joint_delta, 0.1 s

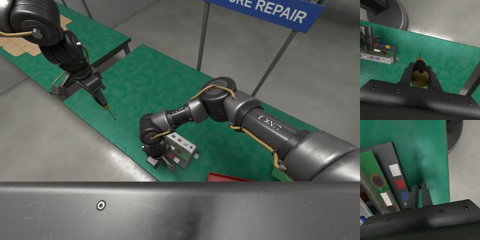R joints 66 -18 -117 83 -68 -20 138, 312 87 805, 0 0 -100, -81 58 0, 10. L joints 112 42 -120 117 -70 9 126, 471 300 1074, -1 0 -100, 60 80 0, 32. Torso joints 849. Base. Head 0 60. Camera 117 0 1528, 50 0 -87, 0 -100 0

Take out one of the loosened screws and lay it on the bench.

R497500497495504499496497 L500500500500500500500468 B500500500
